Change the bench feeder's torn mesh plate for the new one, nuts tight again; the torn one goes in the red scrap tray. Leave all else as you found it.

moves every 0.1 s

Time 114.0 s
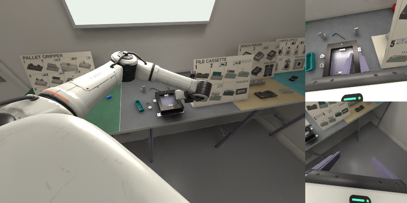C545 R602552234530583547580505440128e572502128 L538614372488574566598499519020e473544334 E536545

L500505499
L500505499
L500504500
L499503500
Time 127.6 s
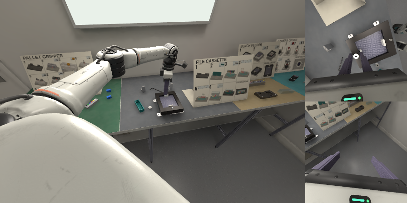C545 R602552234530583547580505440128e572502128 L520615385500600500500500400030e462542338 E536545

L500500500500444500500
L500500500501444500500
L500500500501443500500
L500499500500443500500e498496499
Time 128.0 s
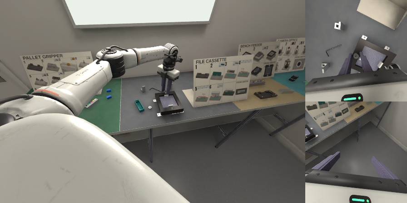C545 R602552234530583547580505440128e572502128 L520615385500600500576501435030e462542338 E536545

L500500500500444500500
L500500500500444500500
L500500500500443500500
L500500500500443500500
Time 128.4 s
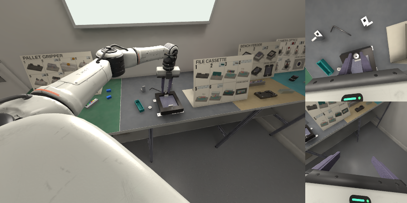C545 R602552234530583547580505440128e572502128 L520614385500600500599500516030e462541338 E536545

L500500500500444500500
L500500500500444500500
L500500500500443500500
L500500500500443500500
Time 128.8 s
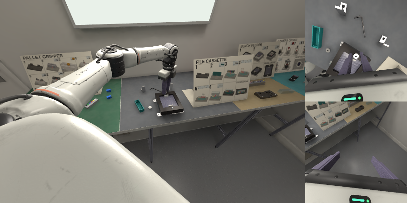C545 R602552234530583547580505440128e572502128 L520614385500600500552500585030e462541338 E536545

L500500500500443500500
L500500500500446500469
L500500500500461500500
L500500500500477500500
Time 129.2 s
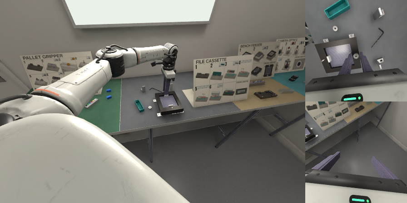C545 R602552234530583547580505440128e572502128 L520614385500600500479500598030e462541338 E536545

L500500499500489500500
hold
L500499500
hold
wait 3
